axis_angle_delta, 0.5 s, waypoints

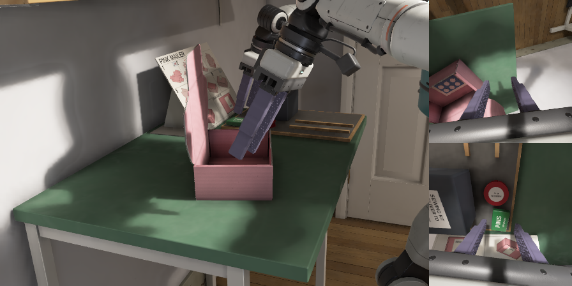R 524 -348 868, 30 -14 -94, 45 89 1, 65. L 506 206 945, 46 1 -89, 33 93 18, 50. Camera 481 904 1200, 10 -94 -33, -99 -9 -5

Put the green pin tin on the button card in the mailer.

right position: 1.2 -0.7 -4.0; rotation: -0.39 -0.40 0.83 0.1
left position: 0.0 0.0 0.0
